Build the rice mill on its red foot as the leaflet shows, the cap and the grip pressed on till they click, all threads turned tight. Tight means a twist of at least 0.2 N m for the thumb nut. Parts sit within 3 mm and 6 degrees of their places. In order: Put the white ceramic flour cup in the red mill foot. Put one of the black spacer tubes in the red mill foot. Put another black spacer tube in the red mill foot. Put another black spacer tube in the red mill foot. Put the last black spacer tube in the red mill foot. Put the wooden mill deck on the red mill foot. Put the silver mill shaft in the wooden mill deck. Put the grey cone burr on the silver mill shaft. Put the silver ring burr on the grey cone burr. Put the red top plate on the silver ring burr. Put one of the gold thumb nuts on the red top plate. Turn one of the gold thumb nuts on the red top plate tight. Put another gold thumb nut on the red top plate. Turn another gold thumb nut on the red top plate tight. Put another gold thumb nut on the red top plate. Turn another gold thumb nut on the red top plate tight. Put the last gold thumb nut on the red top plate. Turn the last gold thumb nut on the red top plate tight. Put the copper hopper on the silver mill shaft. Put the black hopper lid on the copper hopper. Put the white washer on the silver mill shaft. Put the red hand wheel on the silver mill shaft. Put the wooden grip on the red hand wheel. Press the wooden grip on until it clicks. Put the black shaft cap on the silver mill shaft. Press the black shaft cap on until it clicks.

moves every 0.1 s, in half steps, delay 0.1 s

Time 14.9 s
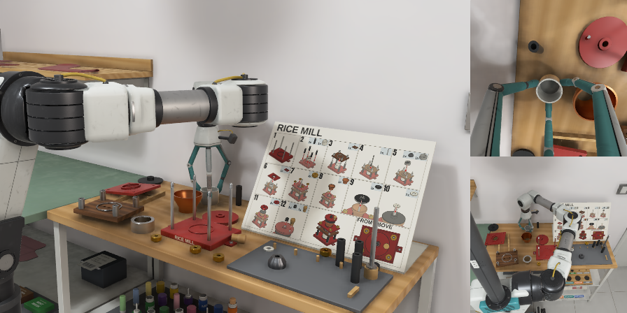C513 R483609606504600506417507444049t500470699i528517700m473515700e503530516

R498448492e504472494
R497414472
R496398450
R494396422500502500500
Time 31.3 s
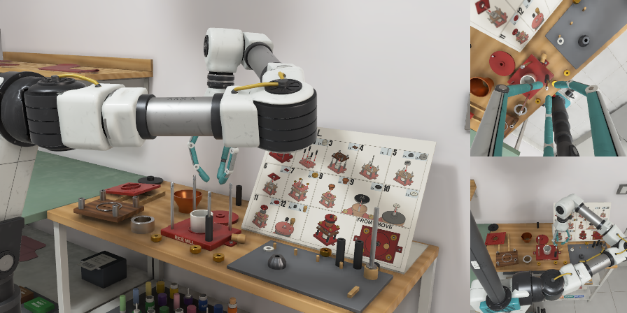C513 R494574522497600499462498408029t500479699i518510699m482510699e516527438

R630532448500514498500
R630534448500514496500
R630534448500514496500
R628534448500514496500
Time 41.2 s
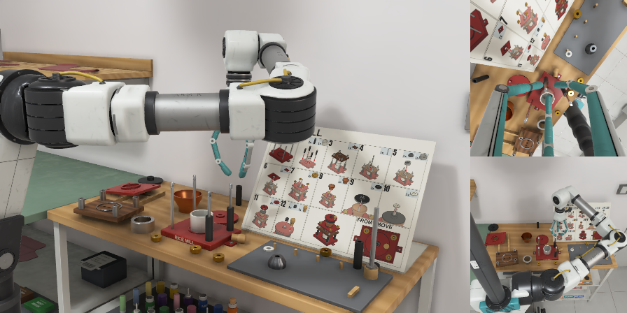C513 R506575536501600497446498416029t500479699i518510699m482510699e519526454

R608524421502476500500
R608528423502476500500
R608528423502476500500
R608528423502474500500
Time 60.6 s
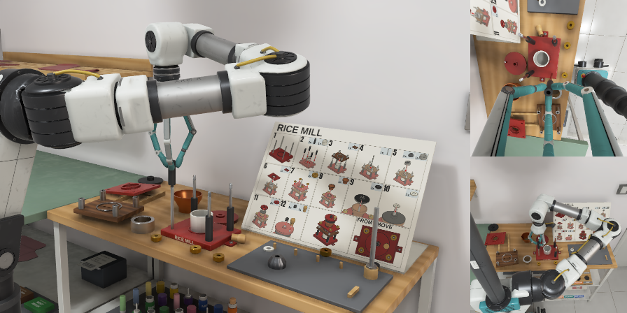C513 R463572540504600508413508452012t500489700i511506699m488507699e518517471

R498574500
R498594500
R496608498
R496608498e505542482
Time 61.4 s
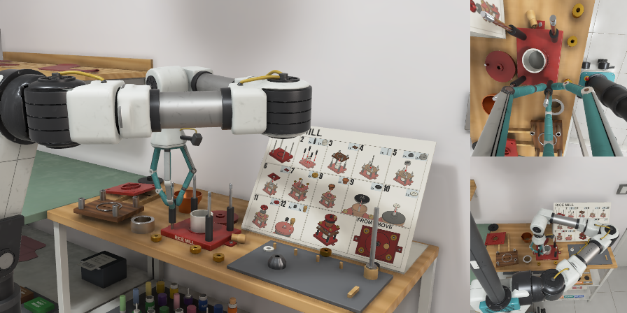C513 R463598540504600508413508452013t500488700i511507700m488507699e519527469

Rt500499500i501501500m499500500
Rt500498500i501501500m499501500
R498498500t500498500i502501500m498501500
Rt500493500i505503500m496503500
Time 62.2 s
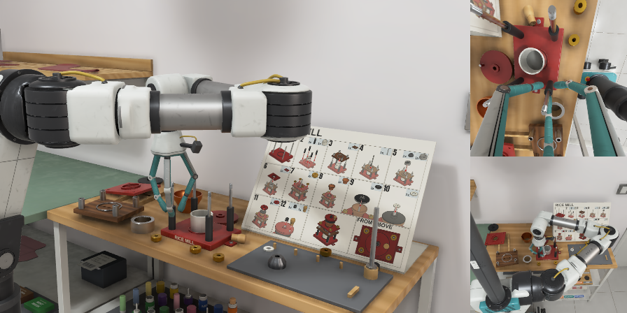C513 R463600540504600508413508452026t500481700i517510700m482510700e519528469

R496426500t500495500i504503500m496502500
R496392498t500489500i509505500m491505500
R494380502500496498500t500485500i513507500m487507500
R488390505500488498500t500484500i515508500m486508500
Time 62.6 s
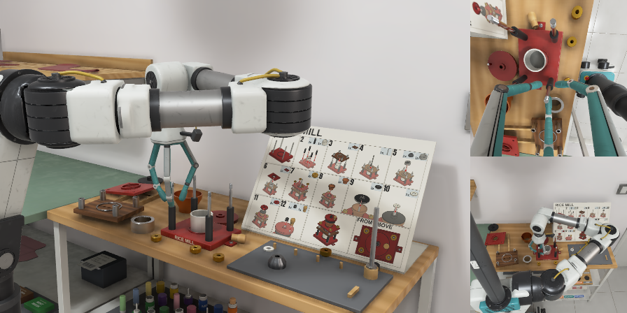C513 R463589540504600508413508452042t500472700i523514700m476514700e519523470

R479420511500478498500t500484500i515509500m486509500e497466516
R471458515500468498500t500484500i515509500m485509500e495476522
R465488520500460498500t500484500i515509500m485509500
R463504522498458498500t500484500i515508500m485508500
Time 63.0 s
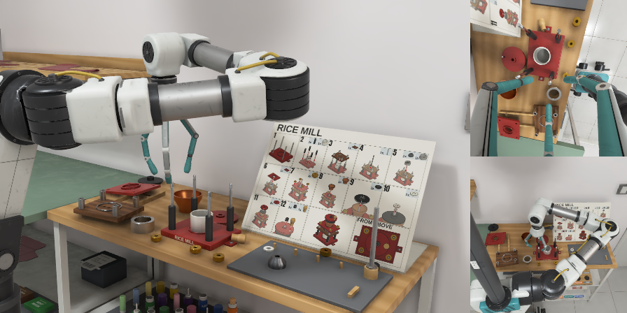C513 R460577542504599509419509441087t500450700i543525700m457525700e518518474

R463510522498456498500t500484500i515508500m485508500
R463510522500456498500t500484499i514508499m486508499
R463510524500456498500t500487499i512507499m488507499
R463510522500456498500t500492500
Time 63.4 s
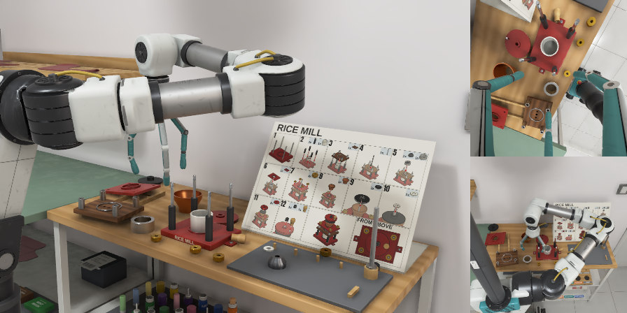C513 R454578546503600509436509424131t500428699i562536700m438536700e516518482

R463512522500458498500i503502500m497502500
R463512522500458498500
R463512522500456498500
R463512522500456498500
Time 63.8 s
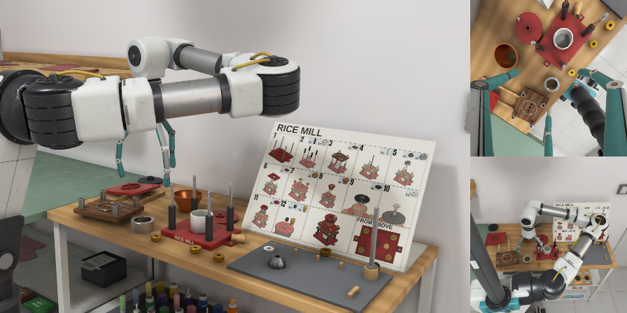C513 R449580550502600509456509411142t500422700i567539699m433539699e515519489

R463514522500456498500
R463514522498458500500
R463514522498458500500
R465514522498458498500
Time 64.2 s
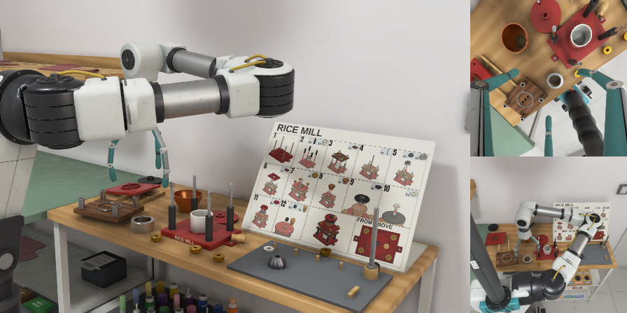C513 R443583553500600509479509403142t500422700i567539699m433539699e513521496

R465516522498458498500e486504535
R465516522498460498500
R465516522498460498500
R463516522498460498500
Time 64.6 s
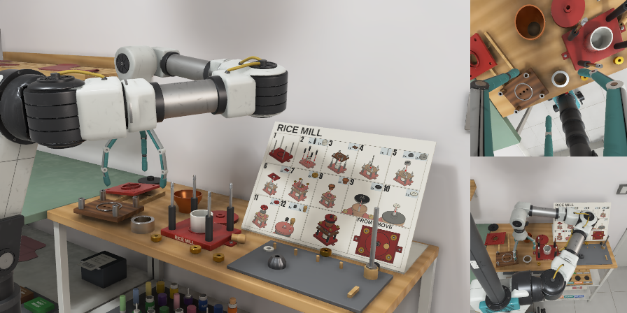C513 R438586557499600507502507400142t500422700i567539699m433539699e510522502

R465518522498458498500
R465516522500458498500
R465518522500458498500
R465516522498460498500
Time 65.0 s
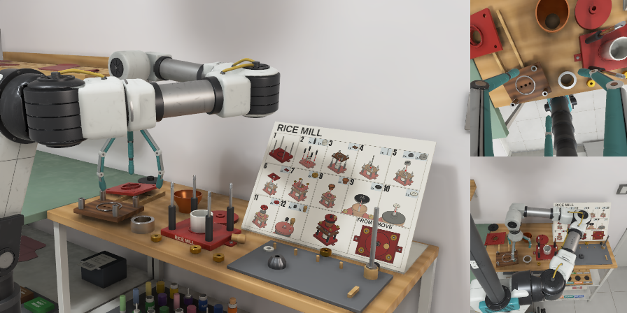C513 R433589560499600506526506404142t500422700i567539699m433539699e507523509

R463518522498460498500
R465516522498460498500
R463516522498458498500
R465516522498458498500
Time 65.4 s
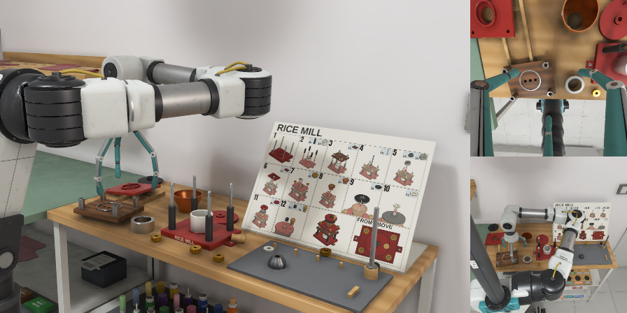C513 R427592564499600504547505412142t500422700i567539699m433539699e503525516

R465518522498458498500
R465518522498460498500
R465516520498460498500
R463516520498460498500
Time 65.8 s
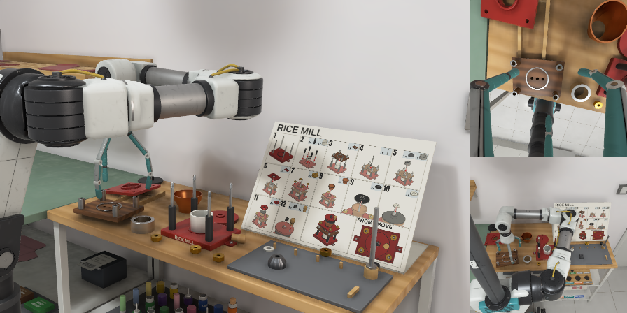C513 R422595567499600503566503425142t500422700i567539699m433539699e499527522

R465518520498460500500
R465518522498460500500
R467518520498462498500
R469518520498464498500
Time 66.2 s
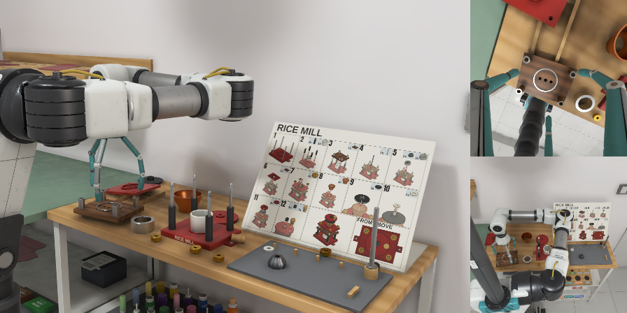C513 R417598570499600501581501442142t500422700i567539699m433539699e494529528

R475514515500472498500
R482508509500482500500
hold
R496500500
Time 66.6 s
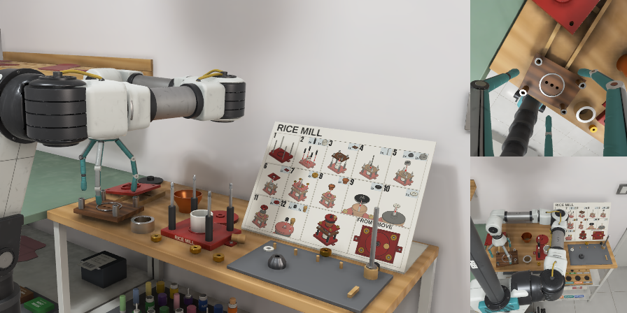C513 R413600573500600500589500454142t500422700i567539699m433539699e491530531

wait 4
R498500498
hold
hold
R498522496
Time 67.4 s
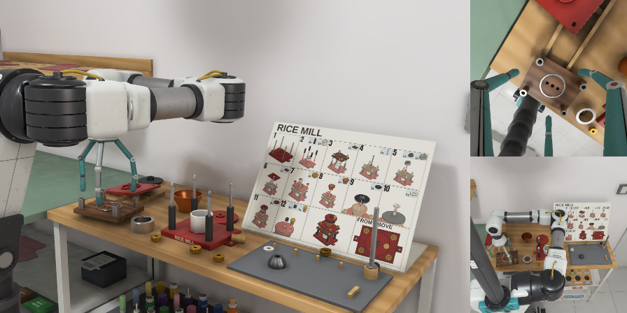C513 R413601573499600500589501455142t500422700i567539699m433539699e491530530

R500544496
R500562496500500498500
R500560498
R498542500
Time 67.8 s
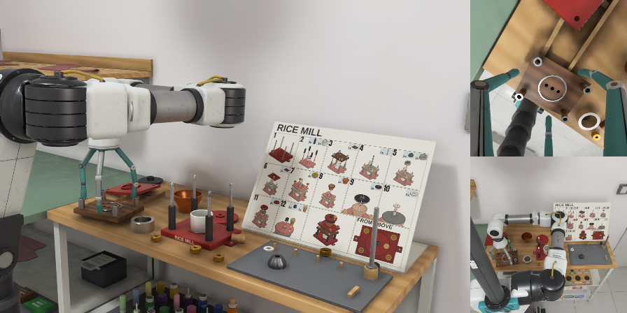C513 R414609572500600500589500455142t500422700i567539699m433539699e491534530

R496522500
hold
Rt500502500i497499500m503498500
Rt500504500i495497500m505497500
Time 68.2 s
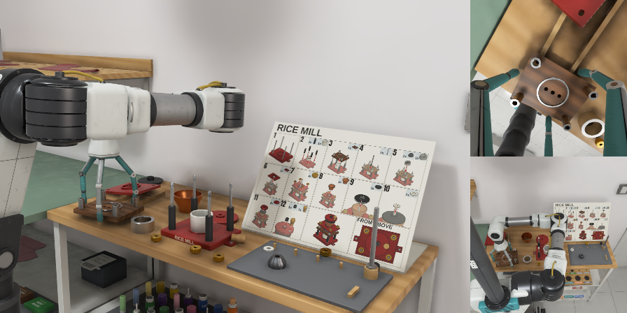C513 R414612572500600500589500455141t500423700i567538699m434538699e491536530

Rt500504500m505497500
R498498498t500504500i495497500m505497500
Rt500504500i495497500m505497500
Rt500504500i499500500m505497500
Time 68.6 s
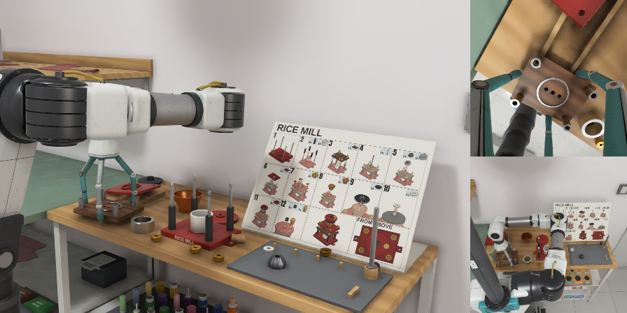C513 R414612572500600500589500455129t500429700i562535699m439534699e491536530

Rt500504500m501500501
Rt500504500i491496501m508496501
Rt500512501i478487501m520489501
Rt500521500i467481499m531483499
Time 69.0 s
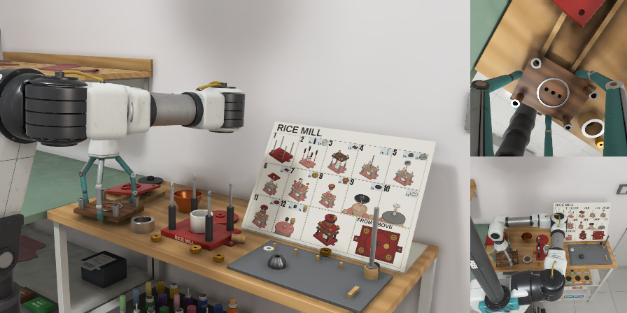C513 R414612572500600500589500455125t500431700i561534699m441533700e491536530

Rt500523500i466482499m533483498
Ri466486499m535485498
Rt500514500i464487498m537487497
Rm537487498
Ri464488498m536488498
Ri464489498m536490498
Ri464490498
R500486498i464491499m536490498
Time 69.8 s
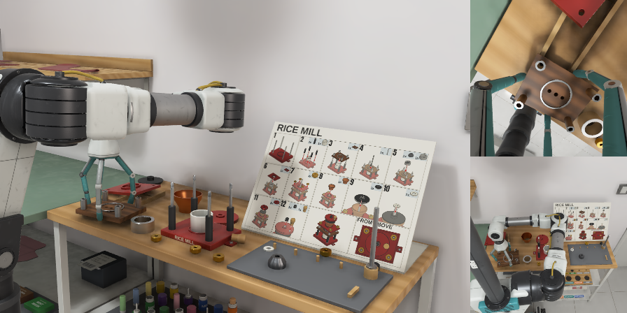C513 R414612572500600500589500455117t500440700i560531699m441531700e491536530

R504466496
R519440489500502500500t500512500i464491498m536491498e523464479
R545422478500504500500e540454458
R568410467500506500500t500511500i463492498
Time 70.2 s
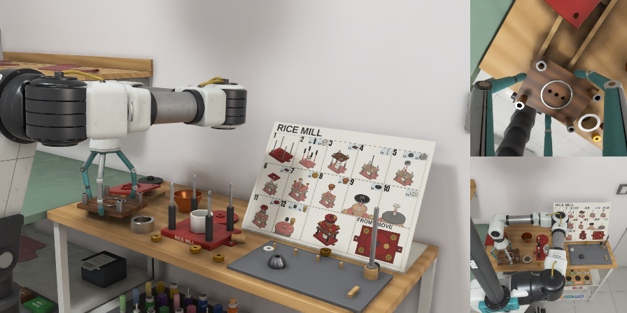C513 R417605571500600500589500454117t500441700i560533700m441532699e494532528

R582408458500506500500t500510500
R588406456500506500500m537491498
R590410455498506498500t500509500
R592412455498506498500t500508500i463492498
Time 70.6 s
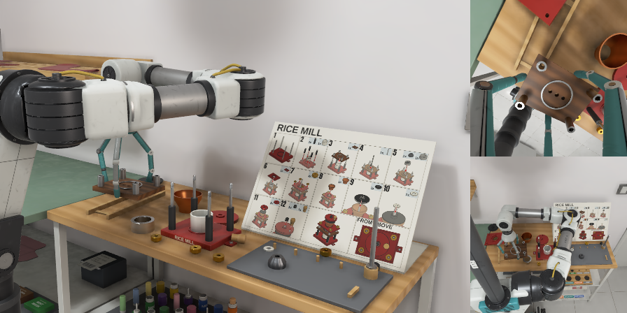C513 R431590565499600501587501451117t500441700i560533700m441533699e504524514

R594416453498508498500m538492498
R600430449498508500500t500507500i462492498
R605448447500508500500
R613468444500508500500i462493498m538492498e544496372
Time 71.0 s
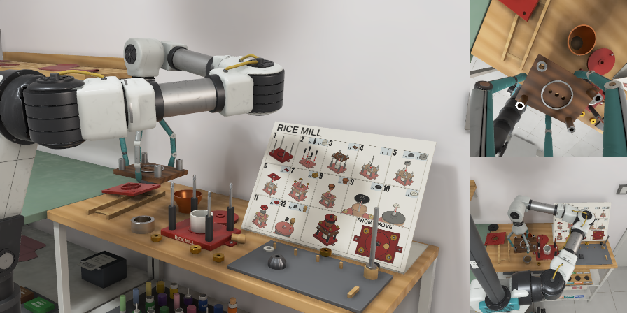C513 R447579557499600500585501447117t500441700i560534700m441533699e512521498

R617478444500508498500t500506500
R617486442498510498500m538493498
R615490442498510498500i462493498m539493498
R600500451
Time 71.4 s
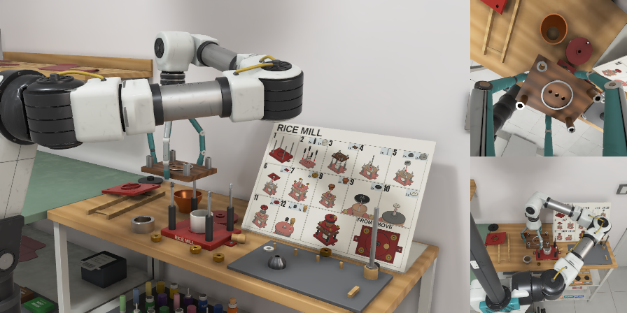C513 R467576548499600500582501443117t500441700i560534699m441534699e518521478

R570516464500506498500
R539522480
R516518491
hold
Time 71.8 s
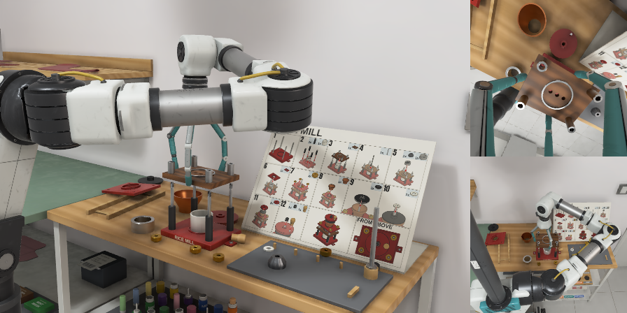C513 R476579543500600500581501441117t500442700i560534699m441534700e519524468

hold
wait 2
R496500500
R494504500498500498500
R494508500
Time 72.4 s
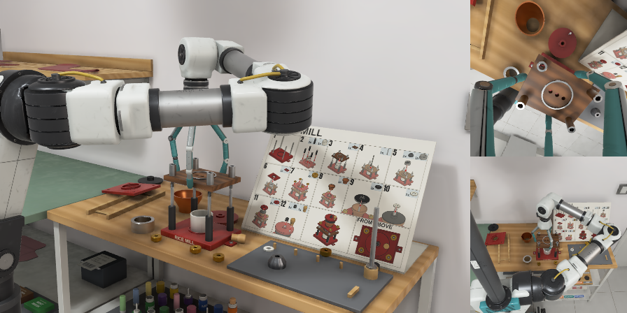C513 R477580543500600500581500441117t500442700i560534699m441534700e519524468

R494510500
R496510500
R496510500500498498500
R496508500
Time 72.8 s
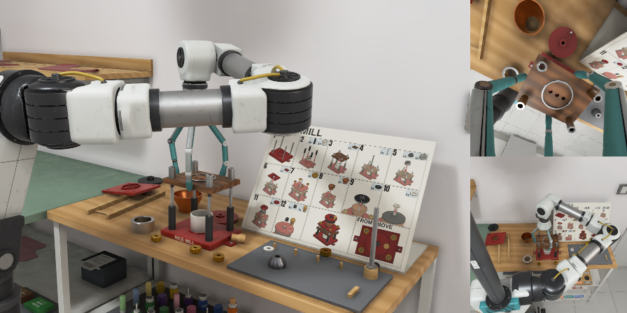C513 R476582543501600499581499441117t500441700i560534699m441534700e519525468

hold
hold
hold
hold
